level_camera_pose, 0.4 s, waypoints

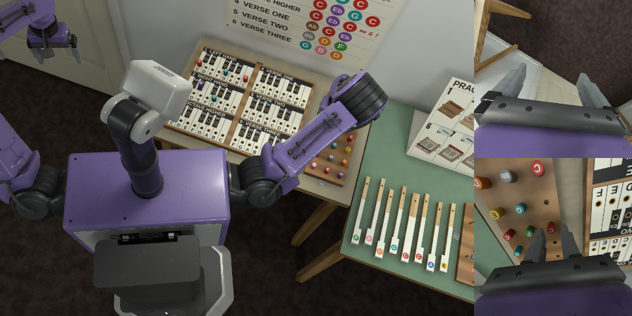R 399 1220 675, 0 100 0, -94 0 33, 29. L -424 1036 757, 0 100 0, -100 0 -8, 94. Base. Camera 1290, 7 91 41, 100 -8 0
R600805419500600500406500533029 L394759439500600500400500492094 B500500500

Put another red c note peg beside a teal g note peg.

R601812419500600500406500533029
